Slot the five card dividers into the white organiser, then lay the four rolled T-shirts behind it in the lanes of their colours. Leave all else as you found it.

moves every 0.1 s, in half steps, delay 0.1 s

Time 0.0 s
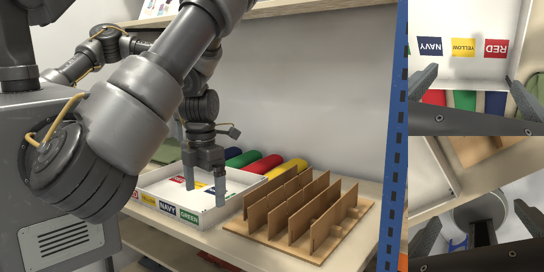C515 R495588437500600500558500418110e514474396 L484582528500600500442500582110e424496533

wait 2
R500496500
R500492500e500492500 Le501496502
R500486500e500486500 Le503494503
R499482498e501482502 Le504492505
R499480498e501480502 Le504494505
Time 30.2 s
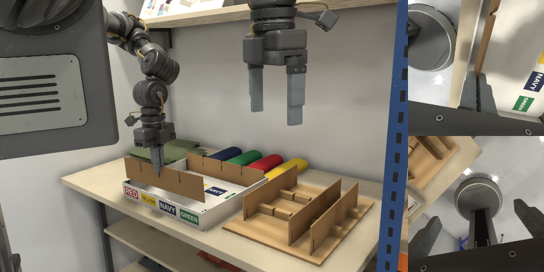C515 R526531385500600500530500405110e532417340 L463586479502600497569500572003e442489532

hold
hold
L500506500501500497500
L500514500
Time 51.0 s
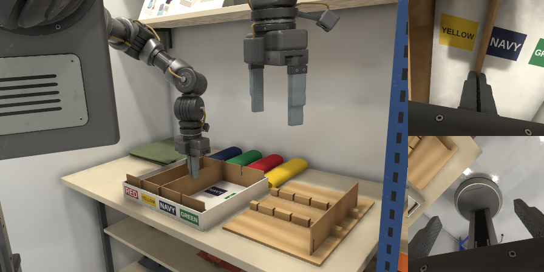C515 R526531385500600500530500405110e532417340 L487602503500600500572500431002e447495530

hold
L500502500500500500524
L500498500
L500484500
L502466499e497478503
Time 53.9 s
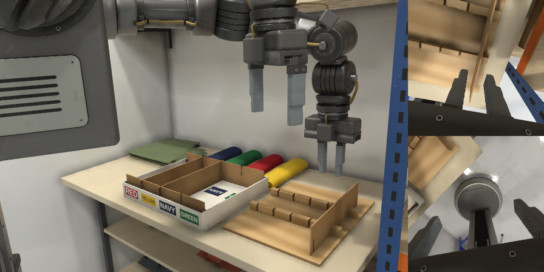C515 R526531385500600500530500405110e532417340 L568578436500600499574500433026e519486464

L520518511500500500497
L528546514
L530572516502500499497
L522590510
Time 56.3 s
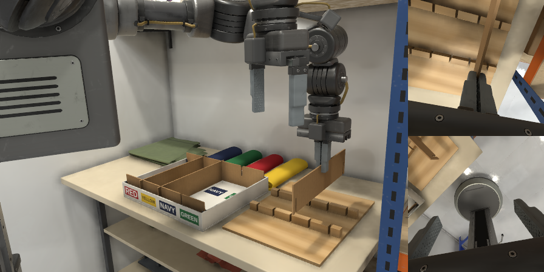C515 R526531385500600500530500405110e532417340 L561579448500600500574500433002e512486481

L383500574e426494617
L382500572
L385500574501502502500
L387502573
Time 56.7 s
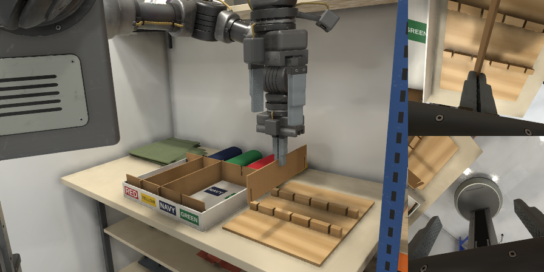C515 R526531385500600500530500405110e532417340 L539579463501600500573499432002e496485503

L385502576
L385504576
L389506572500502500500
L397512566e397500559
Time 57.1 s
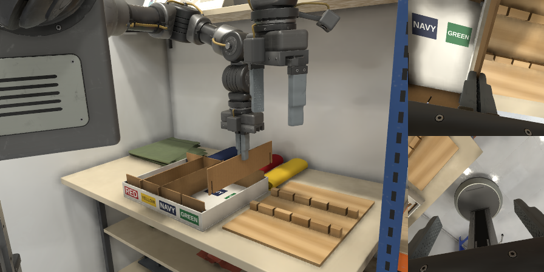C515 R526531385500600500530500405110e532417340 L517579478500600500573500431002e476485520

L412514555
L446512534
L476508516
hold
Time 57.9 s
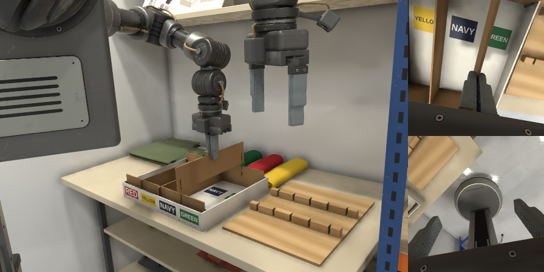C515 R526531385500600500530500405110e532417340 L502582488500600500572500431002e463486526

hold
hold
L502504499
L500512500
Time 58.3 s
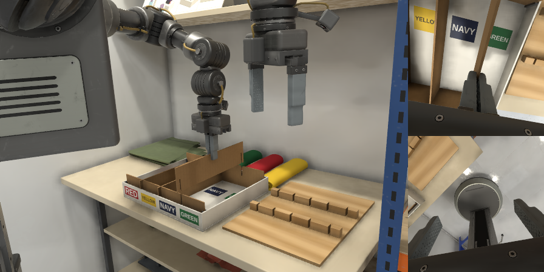C515 R526531385500600500530500405110e532417340 L502582488500600500572500431002e463486526

L500520500499500503500
L500524500
L500524500497500503500
L500520500497500503500
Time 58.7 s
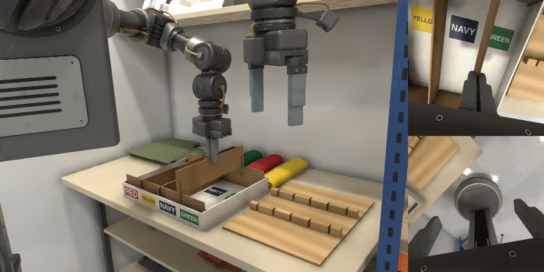C515 R526531385500600500530500405110e532417340 L502586488499600499572500431002e464489526

L500516500497500503500
L503514501
L503510503
L503508503
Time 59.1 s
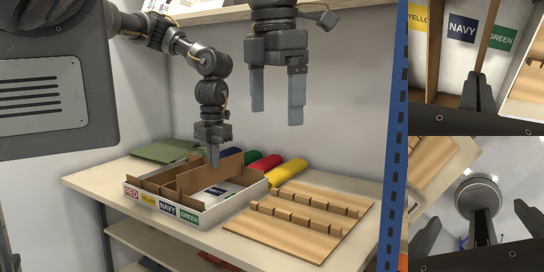C515 R526531385500600500530500405110e532417340 L502589488497600498572500431002e465491525

L501510502503500497500
L499514498505500494500
L496524495
L497532497
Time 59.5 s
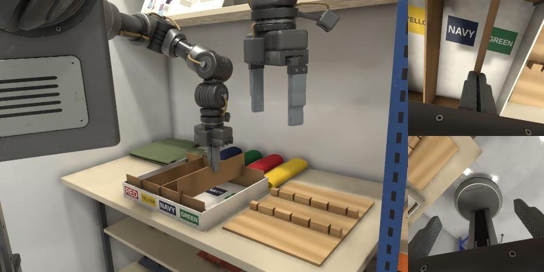C515 R526531385500600500530500405110e532417340 L502592488500600500572500431002e465493525

L497538499
L500540500
L500534500
L499526498
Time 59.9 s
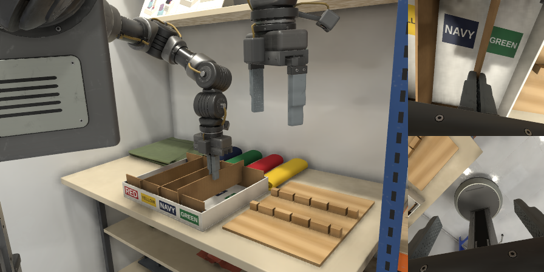C515 R526531385500600500530500405110e532417340 L502600488500600500572500431002e465497524

hold
hold
L498502501
hold
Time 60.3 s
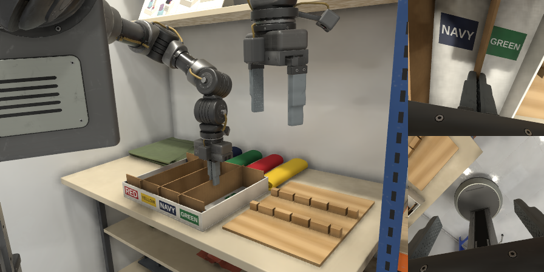C515 R526531385500600500530500405110e532417340 L502602488500600499572500431002e466498524

hold
L500500500
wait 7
L500500500500500500524
L500498500
L500488500
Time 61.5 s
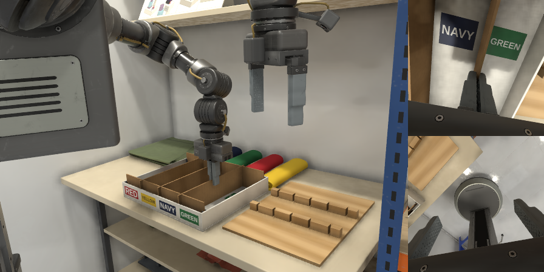C515 R526531385500600500530500405110e532417340 L502602488500600500572500431003e466498524

L500474500500500500536
L505450503
L515434508501500497523
L545442524508500493500
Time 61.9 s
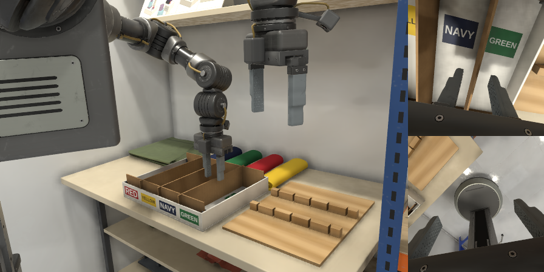C515 R526531385500600500530500405110e532417340 L504591489501600500572499431055e464493525

L574468544513498490518
L600494559518496484500
L613506565519496481511e545500477
L616512569522498483500e550504474
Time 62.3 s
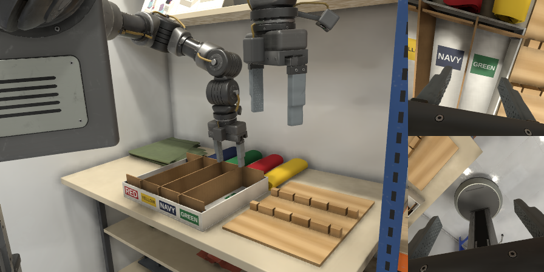C515 R526531385500600500530500405110e532417340 L520590499510599510573500432080e470491522

L618508570521498481500e555506468
L613508567521496481500
L604508564519496481500
L578508547515498487500
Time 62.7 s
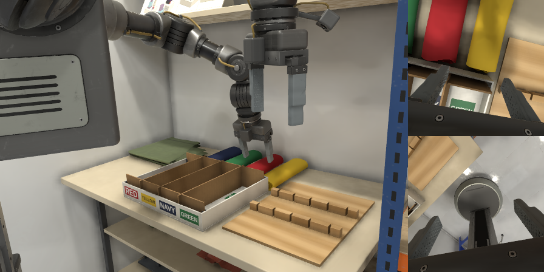C515 R526531385500600500530500405110e532417340 L543592512521595524575500434080e480493516

L549504529510500491500
L521502512
hold
hold
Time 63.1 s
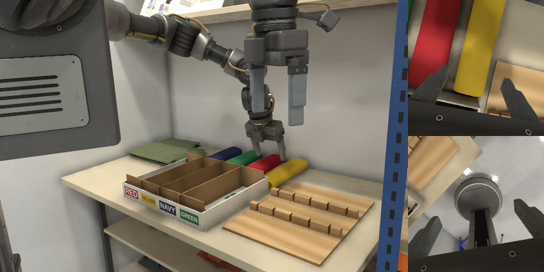C515 R526531385500600500530500405110e532417340 L549592516525593528575500434080e483495514

L499500498
hold
hold
L507500508
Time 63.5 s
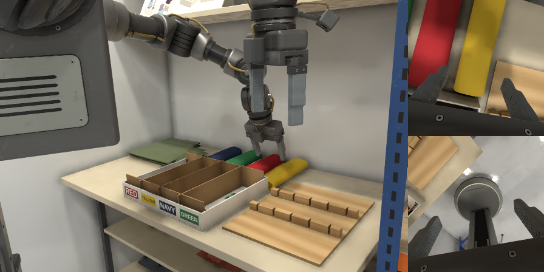C515 R526531385500600500530500405110e532417340 L549592516525593528575500434080e483495514

L517502520
L537514545
L554530561
L556552564
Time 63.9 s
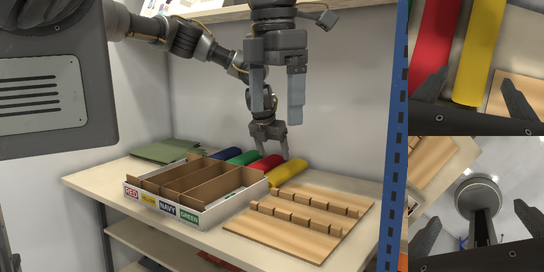C515 R525531385500600500530500405110e532417340 L557596525525593527575500434080e487497510

L548570552502500499500
L527578532
L512574513
L501556502
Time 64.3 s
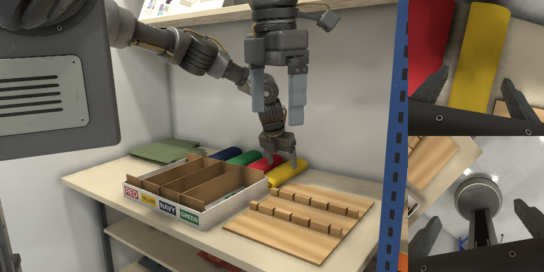C515 R526531385500600500530500405110e532417340 L562609530524593528575500434080e495510498

L498538501502500499460
L500516500500500500460
L502508499500500500460
L500500500500500500490
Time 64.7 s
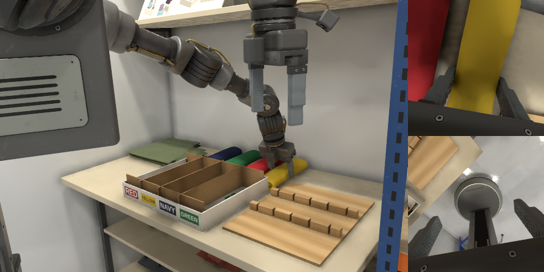C515 R526531385500600500530500405110e532417340 L562614530525593528575500434040e496515494

L500500500500500500490
L498500501500500500490
L500500500500500500490
L500496500500500500490
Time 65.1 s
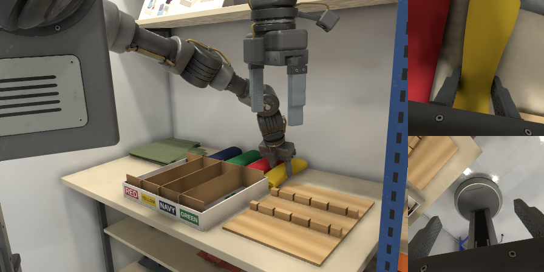C515 R526531385500600500530500405110e532417340 L562614530525593528575500434032e496515494

L500496500500500500490
L500488500
L500472500
L498442501
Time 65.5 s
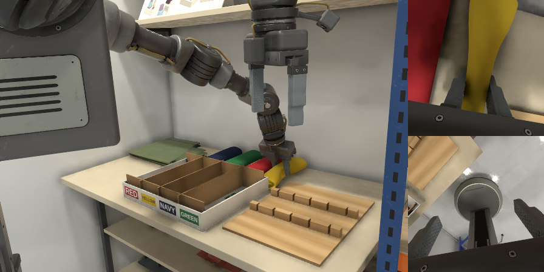C515 R526531385500600500530500405110e532417340 L562611530525593528575500434028e495512497

L500418500
L500398500499500498494
L497394499e483420545
L488408495
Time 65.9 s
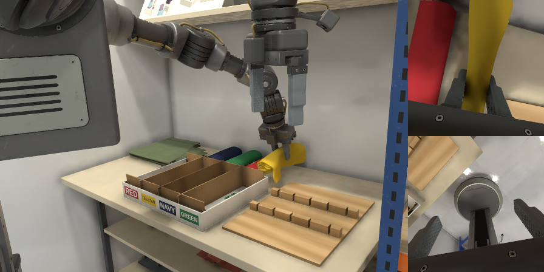C515 R526531385500600500530500405110e532417340 L562591530525592528575500433028e491498506

L472430492
L435460485
L401482478
L374498472498502501500
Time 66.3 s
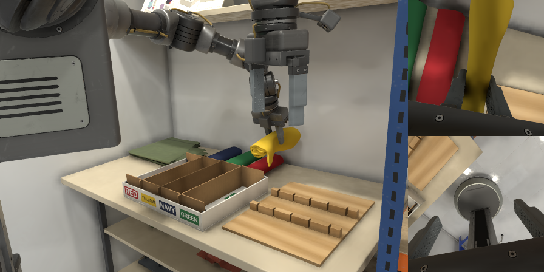C515 R526531385500600500530500405110e532418340 L551584528525592529575500433028e480490517

L369500470
L367500468498502501500e400490548
L370500465e406486540
L368500466500502500500
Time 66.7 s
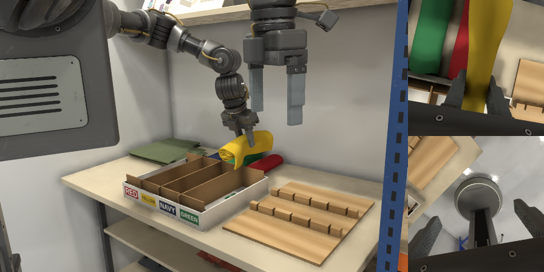C515 R526531385500600500530500405110e532417340 L522584521526593528574500432028e461487527

L368502466
L367502468498502501500
L367502468498502501500
L371500469
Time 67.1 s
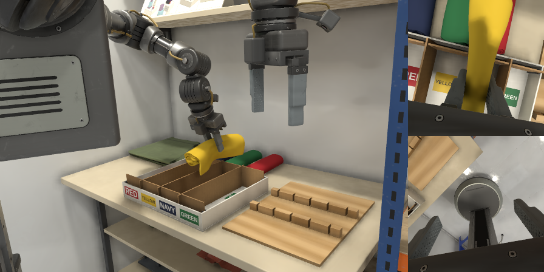C515 R526531385500600500530500405110e532417340 L499584516526593527573500432028e441488532

L379500469500502500500
L411500477
L445500486
L477500495
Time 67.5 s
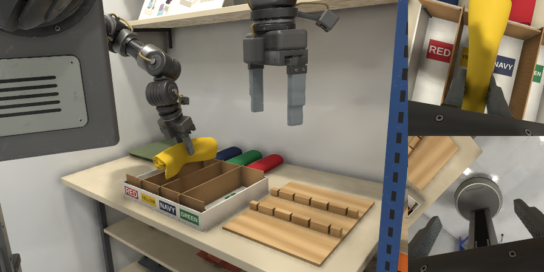C515 R525531385500600500530500405110e532417340 L480584512526592528573500431028e425488533

hold
L500500500498502501500
hold
hold
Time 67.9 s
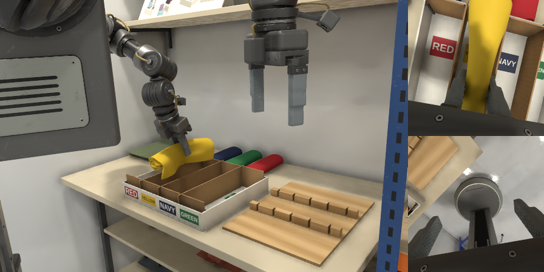C515 R526531385500600500530500405110e532417340 L480584512526593527572500431028e423488533

hold
hold
hold
hold
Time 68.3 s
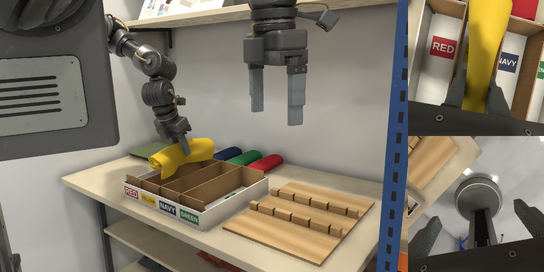C515 R526531385500600500530500405110e532417340 L479584512526593527572500431028e423488533

hold
hold
hold
hold
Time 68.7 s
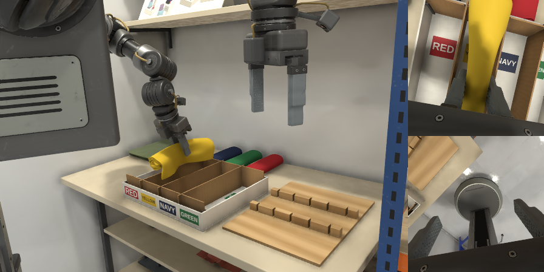C515 R526531385500600500530500405110e532417340 L479584512526593527572500431028e423488533

hold
hold
hold
hold
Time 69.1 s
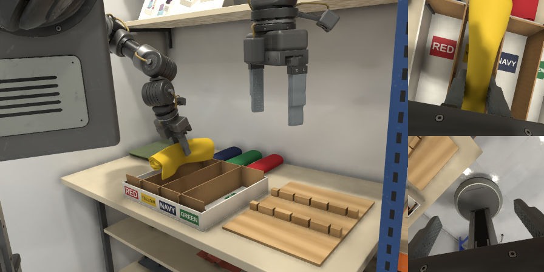C515 R526531385500600500530500405110e532417340 L479584512526593527572500431028e423488533

hold
hold
hold
hold
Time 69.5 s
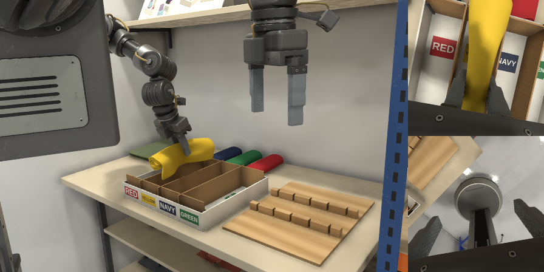C515 R526531385500600500530500405110e532417340 L480584512526593527572500431028e423488533

hold
hold
hold
L499506498
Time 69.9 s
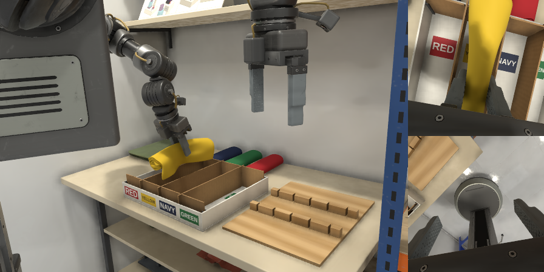C515 R526531385500600500530500405110e532417340 L479584512526593527572500431028e423488533

L499518498
L499542498
L501562497e520520498
L500574500
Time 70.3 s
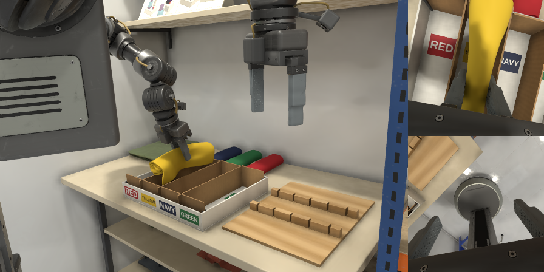C515 R526531385500600500530500405110e532417340 L479592511525593527572500431028e426491533

L502576499
L499576498
L499572498
L500552500
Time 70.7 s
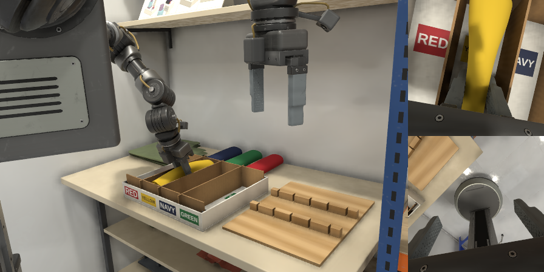C515 R526531385500600500530500405110e532418340 L480607512526593527572500431028e431498532

L499532498500500500514
L499514498
hold
hold
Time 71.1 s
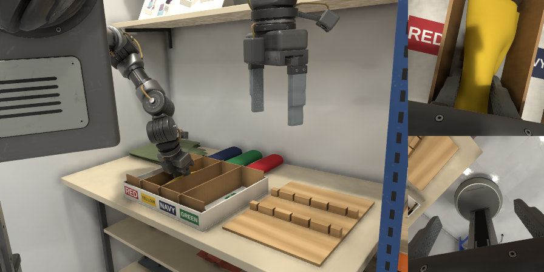C515 R526531385500600500530500405110e532418340 L479612511525593527572500431042e433501531

hold
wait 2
L500488500
L500472500
L502442499
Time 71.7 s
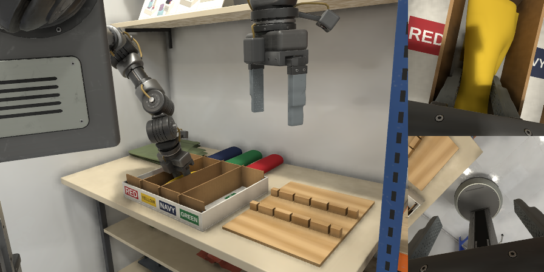C515 R526531385500600500530500405110e532418340 L480609511526593527572500431042e432500532

L500418500502500499505
L500416500
L504430505500500500514
L522458524e501472502
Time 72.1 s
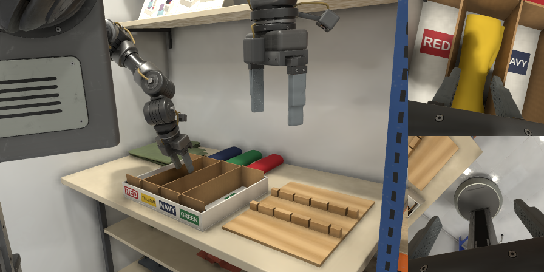C515 R526531385500600500530500405110e532418340 L480593512526593527572500431060e426492533

L542484548500498500513
L567498573501496502500
L580502590501496502510
L592498599500494500500
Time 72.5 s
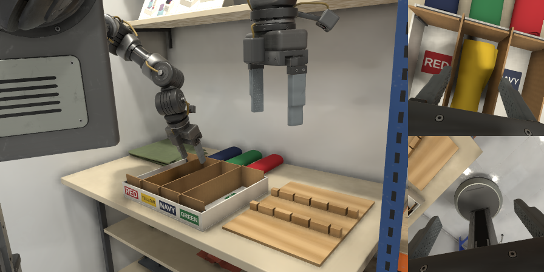C515 R526531385500600500530500405110e532417340 L492592524525593527574500432083e431490533

L590500600
L589498598500494500500
L582498594
L562498571502496499500e552500492
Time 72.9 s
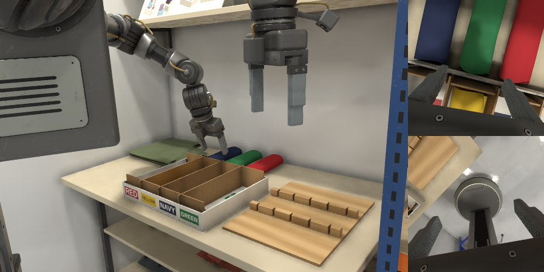C515 R526531385500600500530500405110e532417340 L509592543524593528576500435083e443491532

L538500542e534500494
L516500518e518500497
hold
L498498501
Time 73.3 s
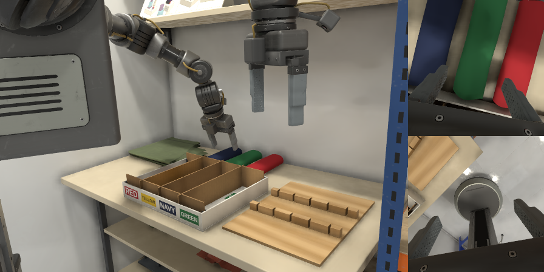C515 R526531385500600500530500405110e532418340 L514592549524593529576500436083e447491531

hold
hold
L506502506
L516504518
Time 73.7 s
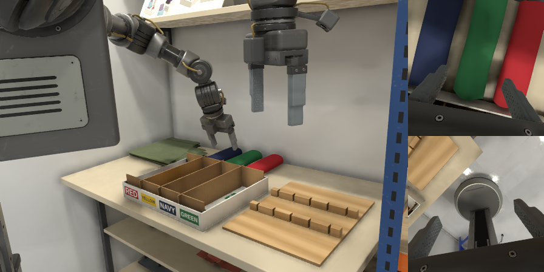C515 R526531385500600500530500405110e532417340 L515592550524593529576500436083e448491531

L535518539500502500500
L551534555
L551558557500502500500
L541570546
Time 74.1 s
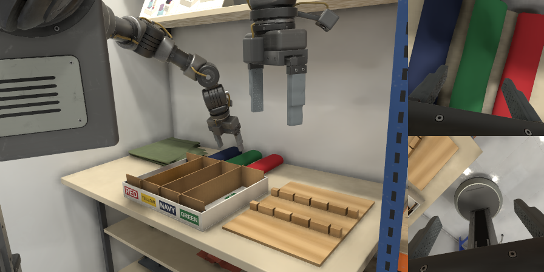C515 R526531385500600500530500405110e532417340 L523598559524593528576500435083e458496527

L522578524
L509572510
L500554500
L497532499500502500460
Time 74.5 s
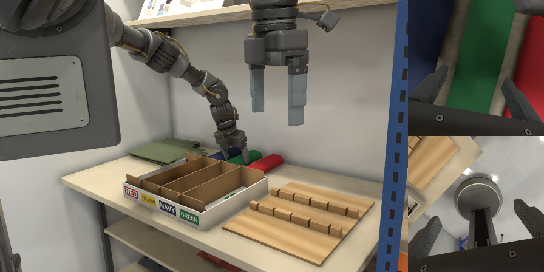C515 R526531385500600500530500405110e532417340 L526612562524593528576500435083e466507521

L498514501500500500460
L500506500500500500460
L502502499502500499460
L500498500502500499490
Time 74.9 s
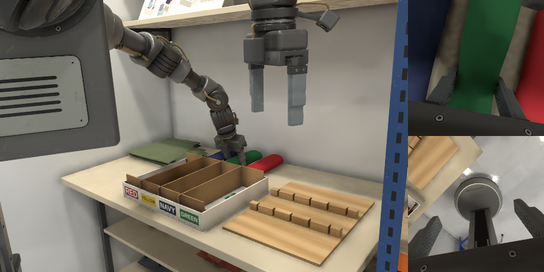C515 R526531385500600500530500405110e532417340 L526614562524593529575500434043e467509520

L497498499500500500490
L498498501500500500490
L500498500500500500490
L500496500500500500490
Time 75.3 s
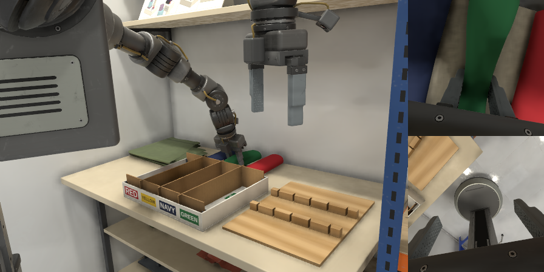C515 R526531385500600500530500405110e532417340 L526614562525593529575500434034e466509520

L500484500500500500490
L500468500500500500490
L500438500
L500408500e469430529
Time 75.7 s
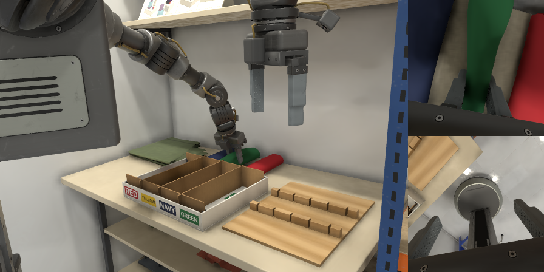C515 R526531385500600500530500405110e532417340 L526608562524593529575501434028e464504523

L502386499e467420529
L498390494e470428524
L496414474500500500504
L492444446
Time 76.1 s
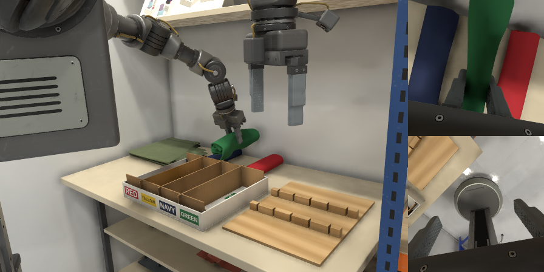C515 R526531385500600500530500405110e532418340 L525588560525593529575500434028e458490528

L484472409498502501500
L479490379
L475498361500502500500
L475500353500504500500e506498498
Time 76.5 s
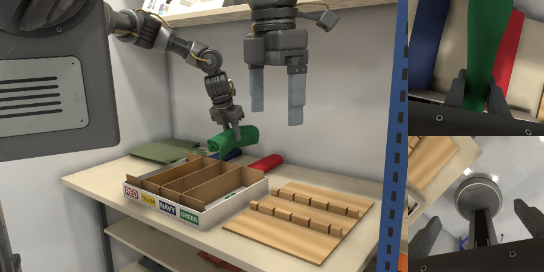C515 R526531385500600500530500405110e532418340 L521584539525593529575500434028e452487530

L476500355e524496495
L475500353
L474502357498502501500
L474502355498504501500
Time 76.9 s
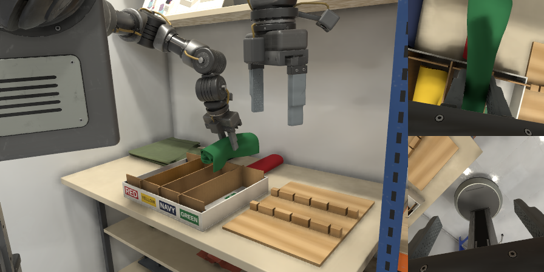C515 R526531385500600500530500405110e532417340 L516584511526592528574500432028e459488528

L474502355e600510456
L476500363e616510441
L482500397501502502500e604498444
L490500434e577490453
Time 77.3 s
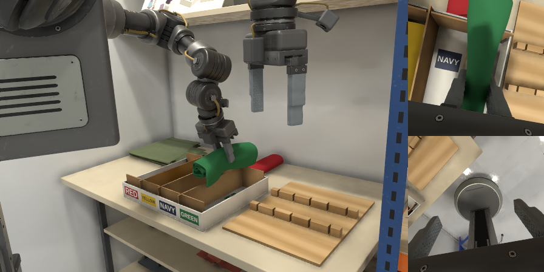C515 R526531385500600500530500405110e532417340 L511584485526593527573500431028e479490518

L497498470e542486474
Le515494489
hold
L498500501
